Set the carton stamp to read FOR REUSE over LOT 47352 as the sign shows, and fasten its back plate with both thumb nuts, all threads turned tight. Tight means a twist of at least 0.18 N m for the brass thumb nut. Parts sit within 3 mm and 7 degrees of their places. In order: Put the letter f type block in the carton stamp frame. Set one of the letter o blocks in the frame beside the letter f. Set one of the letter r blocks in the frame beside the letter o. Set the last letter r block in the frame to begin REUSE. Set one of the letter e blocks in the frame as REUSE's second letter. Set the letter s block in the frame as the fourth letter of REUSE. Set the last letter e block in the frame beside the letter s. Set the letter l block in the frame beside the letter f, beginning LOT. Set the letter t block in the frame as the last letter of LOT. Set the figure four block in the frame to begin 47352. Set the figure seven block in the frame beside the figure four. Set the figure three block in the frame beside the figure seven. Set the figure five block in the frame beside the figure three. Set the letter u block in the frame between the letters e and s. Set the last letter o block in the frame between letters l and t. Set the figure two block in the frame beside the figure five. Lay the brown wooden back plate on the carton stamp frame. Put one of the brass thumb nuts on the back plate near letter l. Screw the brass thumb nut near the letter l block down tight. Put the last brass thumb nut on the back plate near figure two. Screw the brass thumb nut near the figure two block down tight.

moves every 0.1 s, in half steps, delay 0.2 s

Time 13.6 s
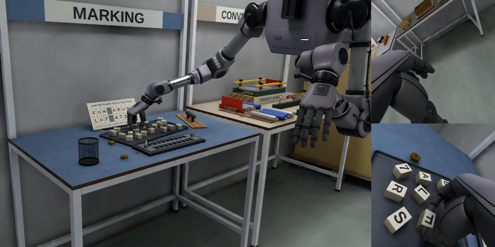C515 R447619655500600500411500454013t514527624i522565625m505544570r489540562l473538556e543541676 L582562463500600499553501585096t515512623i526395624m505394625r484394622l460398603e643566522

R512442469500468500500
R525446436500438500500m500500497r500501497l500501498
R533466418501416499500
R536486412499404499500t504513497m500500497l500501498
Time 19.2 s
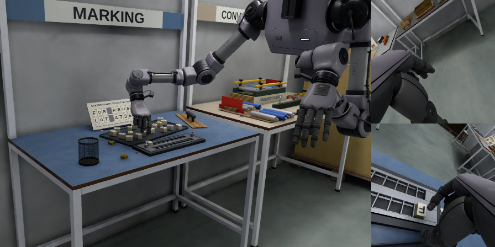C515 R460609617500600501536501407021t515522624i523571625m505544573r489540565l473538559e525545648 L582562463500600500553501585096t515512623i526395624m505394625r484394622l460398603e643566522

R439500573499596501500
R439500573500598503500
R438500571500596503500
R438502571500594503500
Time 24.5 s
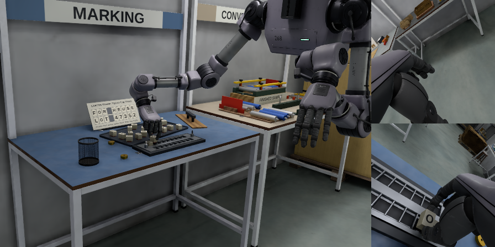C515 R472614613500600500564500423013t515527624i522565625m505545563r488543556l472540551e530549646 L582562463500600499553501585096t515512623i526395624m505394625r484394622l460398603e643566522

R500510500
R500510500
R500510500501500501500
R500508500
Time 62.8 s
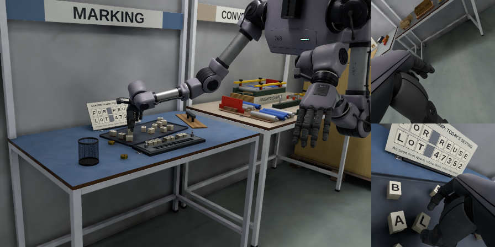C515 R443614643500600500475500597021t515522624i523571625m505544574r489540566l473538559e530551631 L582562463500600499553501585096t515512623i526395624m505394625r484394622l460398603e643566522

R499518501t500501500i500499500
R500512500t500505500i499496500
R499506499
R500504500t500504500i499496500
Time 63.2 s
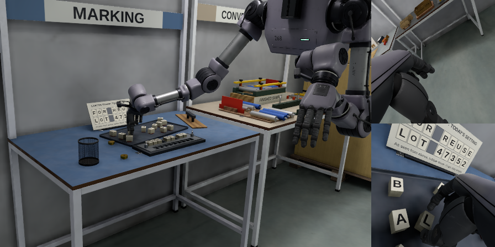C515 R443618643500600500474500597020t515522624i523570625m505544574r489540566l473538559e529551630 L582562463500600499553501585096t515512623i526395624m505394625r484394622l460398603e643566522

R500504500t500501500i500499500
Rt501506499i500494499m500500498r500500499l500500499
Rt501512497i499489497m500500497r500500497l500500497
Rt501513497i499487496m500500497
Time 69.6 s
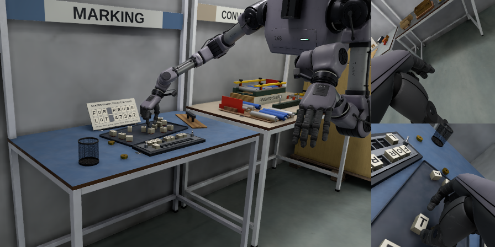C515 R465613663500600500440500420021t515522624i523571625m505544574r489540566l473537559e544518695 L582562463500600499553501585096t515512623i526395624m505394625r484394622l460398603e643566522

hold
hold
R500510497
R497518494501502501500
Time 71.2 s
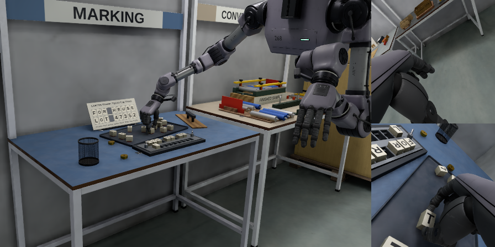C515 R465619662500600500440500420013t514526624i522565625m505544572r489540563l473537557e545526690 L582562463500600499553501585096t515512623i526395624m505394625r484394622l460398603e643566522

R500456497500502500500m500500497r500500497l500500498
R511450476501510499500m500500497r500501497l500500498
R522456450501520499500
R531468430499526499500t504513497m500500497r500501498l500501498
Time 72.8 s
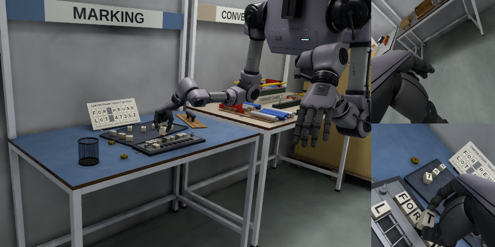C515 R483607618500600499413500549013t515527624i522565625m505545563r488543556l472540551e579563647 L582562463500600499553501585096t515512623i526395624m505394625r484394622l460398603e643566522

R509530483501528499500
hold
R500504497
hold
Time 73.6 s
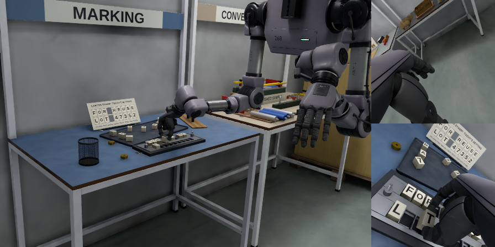C515 R486612610500600500436500577013t515527624i522565625m505545563r488543556l472540551e578566624 L582562463500600499553501585096t515512623i526395624m505394625r484394622l460398603e643566522

R500512500500502500500
R500512500
R500512500
R500512500
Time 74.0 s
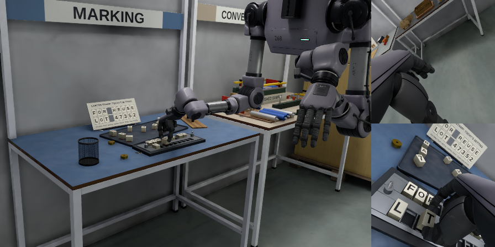C515 R486615610500600500436500577013t515527624i522565625m505545563r488543556l472540551e577566624 L582562463500600499553501585096t515512623i526395624m505394625r484394622l460398603e643566522

R500512500
R500510500
R500508500
R500506500
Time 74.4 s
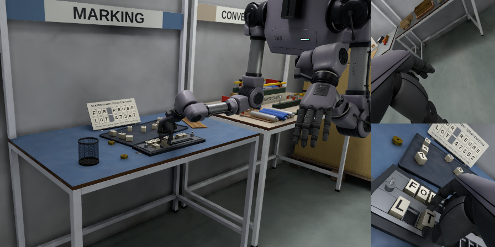C515 R486617610500600500436500577013t515527624i522565625m505545563r488543556l472540551e577566624 L582562463500600499553501585096t515512623i526395624m505394625r484394622l460398603e643566522

R500504500
R500502500t502507498i499493498
R500502500t500501500i500499500
R500502500t500499500i500501500
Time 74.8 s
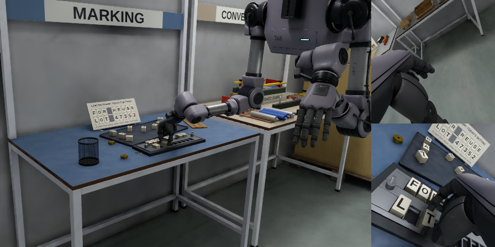C515 R486618610500600500436500577013t515527624i522565625m505545563r488543556l472540551e577566624 L582562463500600499553501585096t515512623i526395624m505394625r484394622l460398603e643566522

R500502500
Rt500499500i500501500
Ri500501500
Rt500497500i500503500
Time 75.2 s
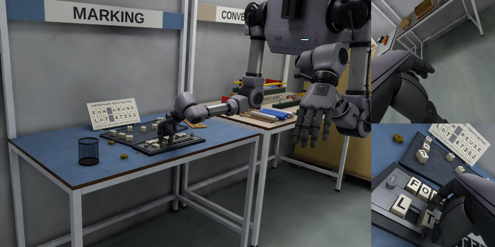C515 R486619610500600500436500577016t514525624i522567625m505545563r488543556l472540551e577566624 L582562463500600499553501585096t515512623i526395624m505394625r484394622l460398603e643566522

R499486501500498500500t500498500i500502500
R497462503500492500500m500499503r500499503l500499502
R472452520500476500500i500501500m500499507r500499505l500499504
R430456548500454500500t501499500m500498507r500499505l500499504
R397468569500438500500i500501500m500500506r500499505l500499505
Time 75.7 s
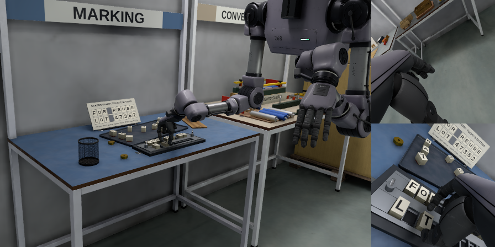C515 R486615610500600500435500576019t514523624i523570625m505544564r488543557l472540551e578566624 L582562463500600499553501585096t515512623i526395624m505394625r484394622l460398603e643566522

R380478571500428500500i500501500m500500505r500499504l500499504
R382490567500420500500r500499504l500499504
R391496568500414500500
R414498575499414501500r500499501
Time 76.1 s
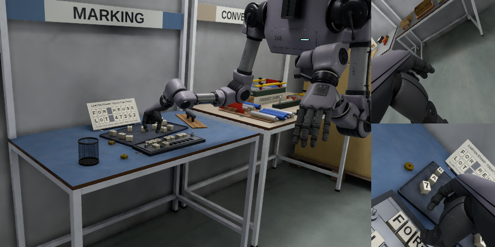C515 R467608622500600500409500542020t515522624i523571625m505543572r489541564l473538557e564563645 L582562463500600500553501585096t515512623i526395624m505394625r484394622l460398603e643566522

R442498581499414501500
R472500584499418501500
R503500582499428501500
R524500582497432500500
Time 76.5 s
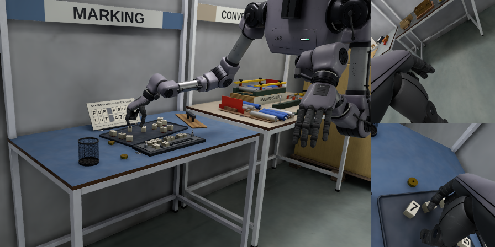C515 R448608637501600501402501480020t515522624i523571625m505543574r489540566l473538559e548548669 L582562463499600500553501585096t515512623i526395624m505394625r484394622l460398603e644566522

R537502583499436499500
R548502587499438499500
R558502591499440499500
R564506601500438497500
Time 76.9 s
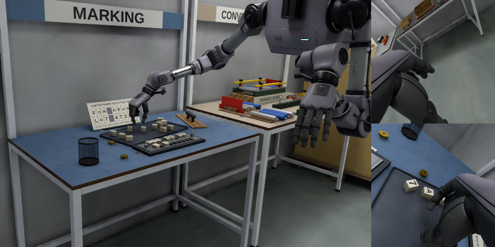C515 R452608654500600501424500435020t515522624i523571625m505543574r489540566l473538559e542529687 L582562463500600500553501585096t515512623i526395624m505394625r484394622l460398603e644566522

R567512610499436499500
R551520587499448499500
R528532553499466499500
R512530522500482497500
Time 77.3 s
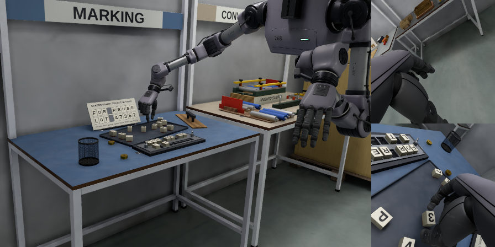C515 R464609675499600501461501408020t515522624i523571625m505543574r489540566l473538559e538517693 L582562463500600500553501585096t515512623i526395624m505394625r484394622l460398603e643566522

R506516503500492497500
hold
hold
R501510499
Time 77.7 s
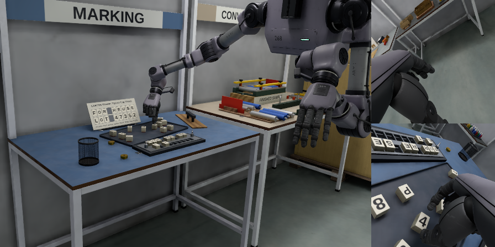C515 R467614682499600500477500403020t515522624i523571625m505543574r489540566l473538559e535523687 L582562463500600499553501585096t515512623i526395624m505394625r484394622l460398603e643566522

R499518496
R499522496
R501520499t500501500i500499500
R501514501t500504500i500495500
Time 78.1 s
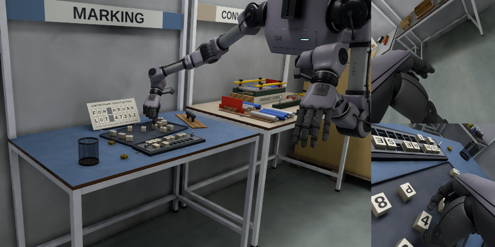C515 R467616682500600500477500403020t515522624i523571625m505543574r489540566l473538559e534525685 L582562463500600499553501585096t515512623i526395624m505394625r484394622l460398603e643566522

R500508500
R500504500t500503500i500495500
R500502500t500500501i500499500
Rt500504500i500496499
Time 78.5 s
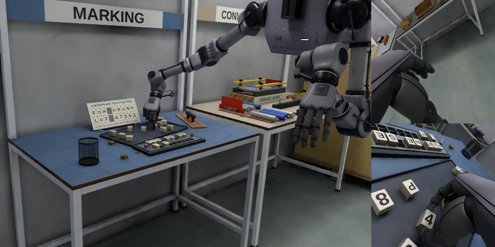C515 R467619682500600500477500403016t515525624i522568626m505543574r489540566l473538559e533527682 L582562463500600499553501585096t515512623i526395624m505394625r484394622l460398603e643566522

Rt500510498i499491497m500500497r500500497l500500498
Rt501514496i499487496
Rm500500497r500500497l500500497
R500496500t503514496i499486496m500500497r500500497
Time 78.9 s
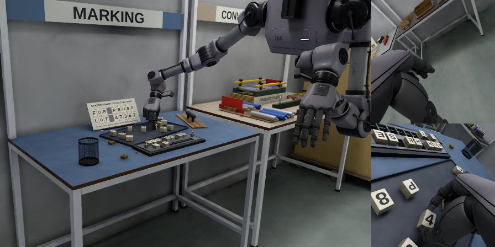C515 R467619682500600500477500403014t515526624i522566625m505543573r489540565l473538559e533528681 L582562463500600499553501585096t515512623i526395624m505394625r484394622l460398603e643566522

R500480500t503513497m500500497l500500498
R497460497500504500500m500500497r500500497l500500498
R488450473500520500500m500500497r500501497l500500498
R482450440500538500500
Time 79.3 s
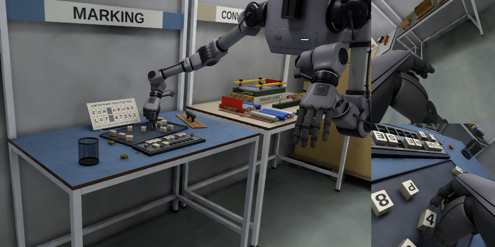C515 R467617682500600500477500403012t514527624i522565625m505543569r489540561l473538556e534526683 L582562463500600499553501585096t515512623i526395624m505394625r484394622l460398603e643566522

R475466417499550499500m500500497r500501498l500501498
R466482411497554500500
R458490411499554501500
R459494415500554503500t504514497m500501498r500501499l500501498
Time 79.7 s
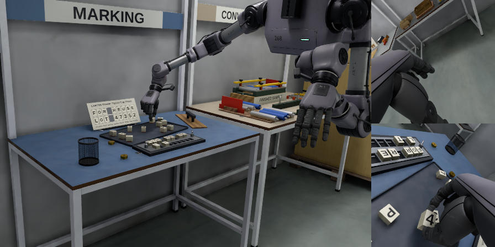C515 R464608672501600501455502411013t514527624i522565625m505543566r488541558l473538554e539514694 L582562463500600500553501585096t515512623i526395624m505394625r484394622l460398603e643566522

R460496419500554503500
R467500421500558503500
R474500423500564503500
R486500423500568503500
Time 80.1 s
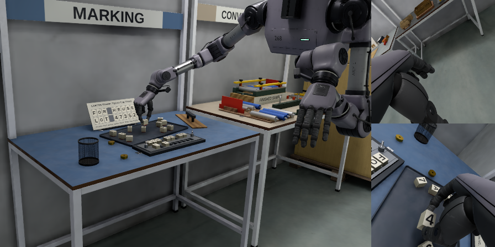C515 R456606654502600501424502435013t515527624i522565625m505544563r488542556l472539551e544525691 L582562463500600499553501585096t515512623i526395624m505394625r484394622l460398603e643566522

R510500425501578501500
R536502433501582501500
R567502443501586501500
R591502454503584500500
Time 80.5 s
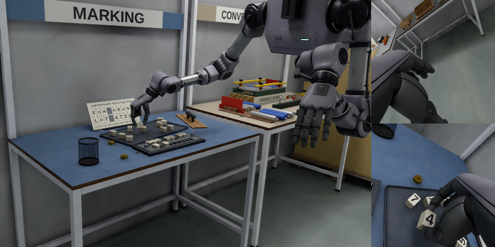C515 R454606638501600499402501478013t515527624i522565625m505544563r488542556l472539551e552545676 L582562463500600499553501585096t515512623i526395624m505394625r484394622l460398603e643566522

R612502461503584500500
R623506465503578500500
R623512465501572499500
R616518460502566496500
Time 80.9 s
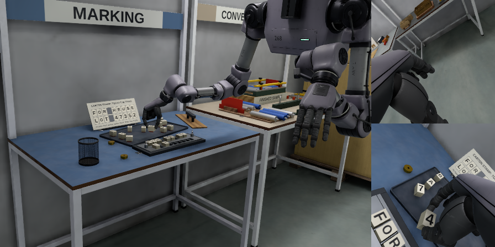C515 R472606627500600499408500539013t515527624i522565625m505544563r488542556l472539551e568560656 L582562463500600499553501585096t515512623i526395624m505394625r484394622l460398603e643566522

R579526467502548496500
R538532479501526499500
R512524492501512499500
hold
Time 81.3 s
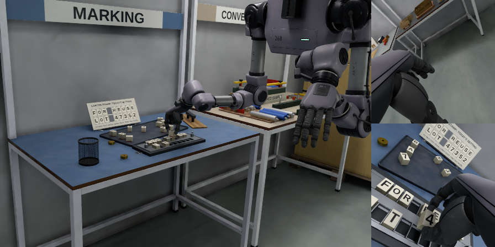C515 R494609620500600499434501576013t515527624i522565625m505544563r488542556l472539551e585565636 L582562463500600499553501585096t515512623i526395624m505394625r484394622l460398603e643566522

hold
hold
R500502500
R500508500
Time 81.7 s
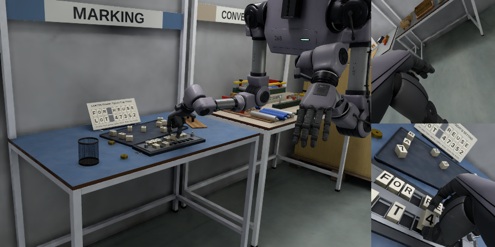C515 R496612619500600500439500579013t515527624i522565625m505544563r488542556l472539551e586566633 L582562463500600499553501585096t515512623i526395624m505394625r484394622l460398603e643566522

R500512500500498500500
R501512499
R501512499500498500500
R500512500
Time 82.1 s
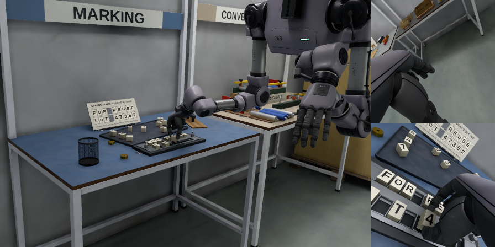C515 R496614619500600500438500578013t515527624i522565625m505544563r488542556l472539551e586566633 L582562463500600499553501585096t515512623i526395624m505394625r484394622l460398603e643566522

R500512500
R500512500
R500510500
R500508500
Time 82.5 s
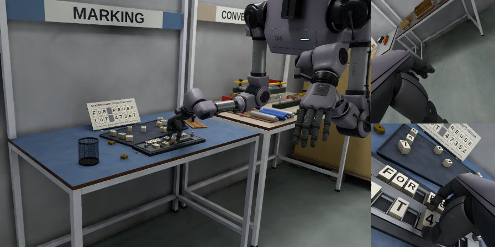C515 R496617619500600500437500578013t515527624i522565625m505544563r488542556l472539551e587565633 L582562463500600499553501585096t515512623i526395624m505394625r484394622l460398603e643566522

R500506500
R500504500
R500504500t502508498i499493498
R500504500t500501500i500499500
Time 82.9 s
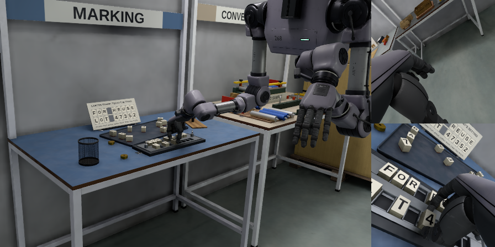C515 R496618619500600500438500578013t515527624i522565625m505544563r488542556l472539551e587566633 L582562463500600499553501585096t515512623i526395624m505394625r484394622l460398603e643566522

Rt500499500i500501500
hold
Rt500499500i500501500
hold
Rt500496500i500503500
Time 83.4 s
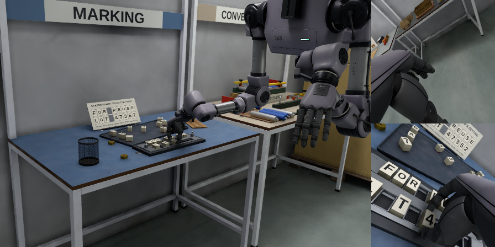C515 R496619619500600500437500578016t514525624i522567626m505544563r488542556l472539551e587566633 L582562463500600499553501585096t515512623i526395624m505394625r484394622l460398603e643566522

Rt500497500
Rm500499503r500499502l500499502
R500490500i500501500m500499506r500499505l500499504
R497468500500496500500i500501500m500499507r500498506l501498505
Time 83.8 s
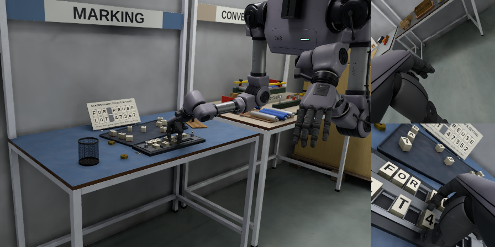C515 R496619619500600500437500578020t514522624i523570626m505544563r488542556l472539551e587566633 L582562463500600499553501585096t515512623i526395624m505394625r484394622l460398603e643566522

R476450503500486500500m500500506r500499506l500499505
R436450513500468500500t501500500m500500505r500499505l500500504
R397460519501450501500m500501504r500500503l500500503
R383478521501438501500
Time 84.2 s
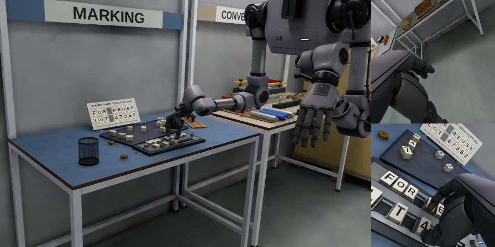C515 R493612619500600500432501573020t514522624i523571626m505543571r489540563l473537557e586565634 L582562463500600499553501585096t515512623i526395624m505394625r484394622l460398603e643566522

R378492521500430500500
R379498523500428500500
R379502523500432500500
R383510521499440501500
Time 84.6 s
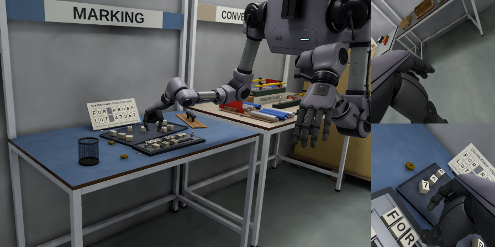C515 R468608624501600501406500535021t515522624i523571626m505544574r489540566l473537559e568563648 L582562463500600499553501585096t515512623i526395624m505394625r484394622l460398603e643566522

R403522516499454501500
R440532512499472501500
R477532505499486501500
R496520501
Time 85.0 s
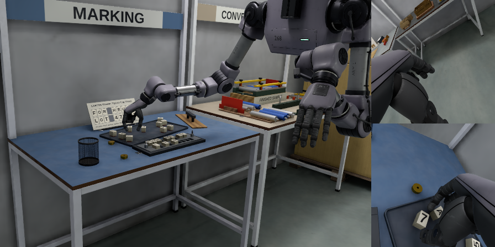C515 R445611627501600501400501496021t515522624i523571626m505544574r489540566l473537559e548556655 L582562463499600499553501585096t515512623i526395624m505394625r484394622l460398603e643566522

hold
hold
hold
R499510499
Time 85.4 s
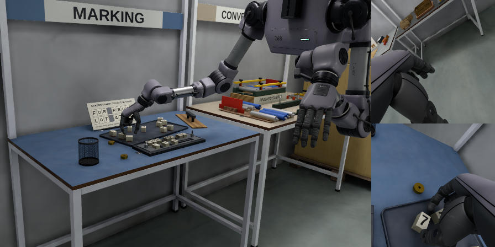C515 R444614628500600500400500492021t515522624i523571626m505544574r489540566l473537559e546555653 L582562463500600499553501585096t515512623i526395624m505394625r484394622l460398603e643566522

R496518498
R496520498
R499520501t500502500i500498500
R501514501t500505500i500495500
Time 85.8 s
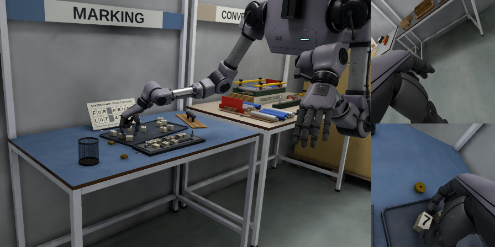C515 R443616628500600500400500492021t515522624i523571626m505544574r489540566l473537559e545555652 L582562463500600499553501585096t515512623i526395624m505394625r484394622l460398603e643566522

R500506500t500505500
R500504500t500505500i500495500
R500504500t500504499i500496499
R500504500500498500500t500509498i499491498m500500497r500500498l500501498
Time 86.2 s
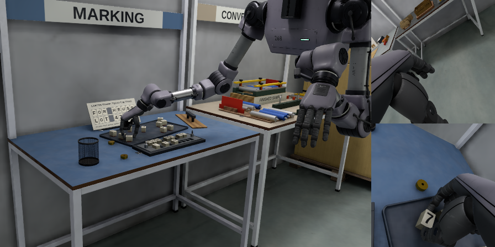C515 R443619628500600500400500492015t515525625i522567626m505544574r489540566l473537559e545556650 L582562463500600499553501585096t515512623i526395624m505394625r484394622l460398603e643566522

Rt501514496i499487495r500500497l500500497
Ri499487496m500500497r500500497
Rt503514497i499486496m500500497r500500497l500500498
R501496499m500500497r500500497l500500498
